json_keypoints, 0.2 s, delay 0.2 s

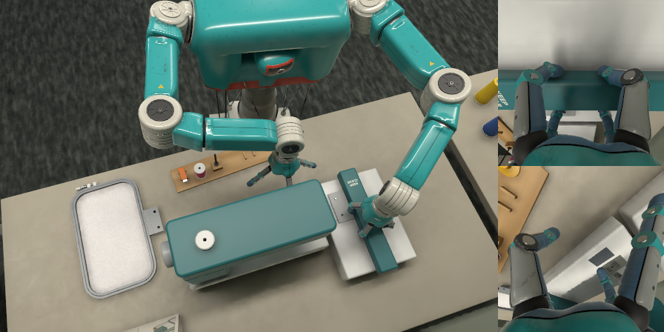R 440 -7 117, 10 2 -99, 98 17 10, 80, tips 0 -47 123, 96 0 109, 0 47 123, -95 0 110. L 582 218 86, 0 0 -100, 57 82 -1, 68, tips 0 40 123, 41 0 123, 0 -42 123, -43 0 123. Base. Camera 775 -164 1066, -37 7 -93, 12 99 2
{"right": {"points": [428.0, -8.6, 236.2, 391.2, -15.5, 111.6, 489.4, 2.0, 122.0], "thumb": [0.0, -46.7, 123.0], "index": [96.1, 0.0, 108.7], "middle": [0.0, 47.0, 123.3], "ring": [-95.0, 0.0, 109.7]}, "left": {"points": [582.4, 218.2, 205.8, 607.0, 254.0, 85.5, 556.7, 181.3, 86.0], "thumb": [0.0, 39.9, 122.7], "index": [40.6, 0.0, 122.5], "middle": [0.0, -42.0, 122.6], "ring": [-42.7, 0.0, 122.8]}, "base": [0.0, 0.0, 0.000]}

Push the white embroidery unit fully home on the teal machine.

{"right": {"points": [427.5, -9.1, 236.5, 390.8, -15.9, 112.0, 488.8, 1.5, 122.3], "thumb": [0.0, -47.0, 123.1], "index": [95.4, 0.0, 109.2], "middle": [0.0, 47.7, 123.3], "ring": [-96.3, 0.0, 109.0]}, "left": {"points": [584.5, 201.6, 209.2, 605.0, 231.3, 89.0, 563.2, 170.9, 89.4], "thumb": [0.0, 11.0, 111.8], "index": [-2.5, -2.0, 102.5], "middle": [-2.0, 2.9, 101.6], "ring": [3.2, -2.0, 101.8]}}
